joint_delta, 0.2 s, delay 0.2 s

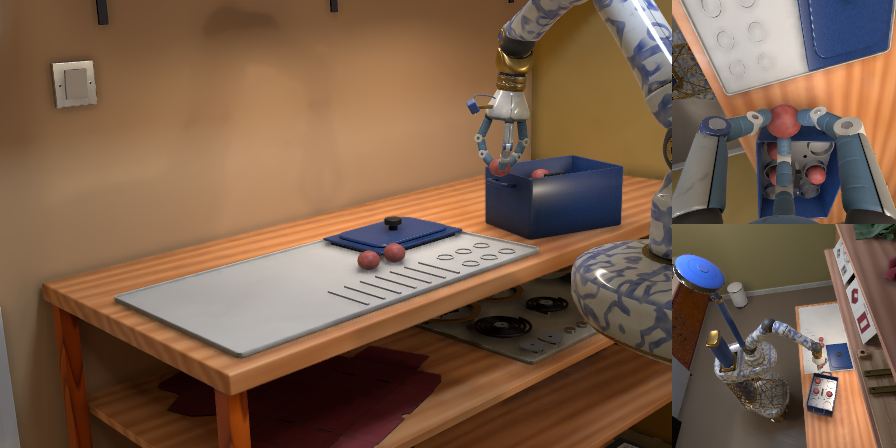R joints 11 32 -14 86 15 60 15, 563 -167 169, 10 6 -99, 71 -71 2, 31, tips 0 -24 145, 21 13 145, -19 11 145. Torso joints 578. Base. Camera -547 1294 505, 72 -65 -25, -67 -74 -4

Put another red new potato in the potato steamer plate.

R619621535283512598324485t500519491i478485487m521487487 B500500500
